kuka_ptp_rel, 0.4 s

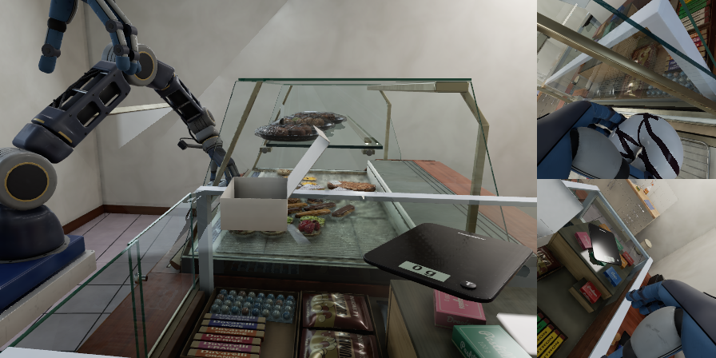R joints 9 -18 3 108 5 53 -8, 547 -142 517, 0 0 -100, 100 0 0, 81, tips 13 -10 103, 18 89 104, 3 90 105, -11 90 102. L joints 57 44 -12 83 48 71 -125, 518 564 202, 0 0 -100, -82 57 0, 67, tips 13 4 105, 17 -75 106, 3 -77 105, -10 -72 102. Torso joints 566. Camera 799 -561 492, -12 97 -23, 99 12 0

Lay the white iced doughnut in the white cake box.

R: PTP_REL {A1 0.00, A2 0.02, A3 0.00, A4 -0.16, A5 -0.01, A6 0.14, A7 0.01}
L: PTP_REL {A1 0.90, A2 -8.55, A3 -1.91, A4 -0.63, A5 -5.74, A6 11.83, A7 -1.36}
L: GRIP(64.6)
SET_torso({t1 -0.8})
